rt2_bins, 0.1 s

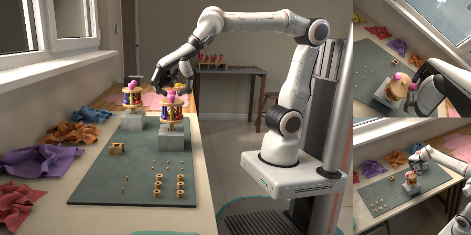R 532 -6 187, -2 -1 -100, 97 -26 -2, 18, tips 24 39 154, 24 95 156, 9 62 103, -14 57 91, -31 55 83. Base. Camera 745 937 410, -23 -93 -30, -97 23 1

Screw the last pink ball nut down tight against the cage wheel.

0 128 128 128 128 128 150 221 128 128 128 128 128 128 128 128 128 128 128 128 128 128 129 128 128 128
